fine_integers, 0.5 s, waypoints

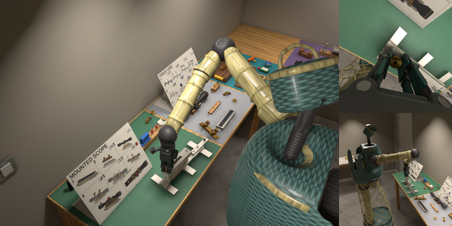R 555 -99 136, 0 0 -100, 26 -97 0, 25. Base. Camera 46 705 1347, 39 -63 -66, -85 -53 1
55511,-9936,13619,31145,4051,64,2544,0,0,0

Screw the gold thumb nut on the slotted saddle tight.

55519,-9964,13616,28973,-12079,39,26,2,1,1
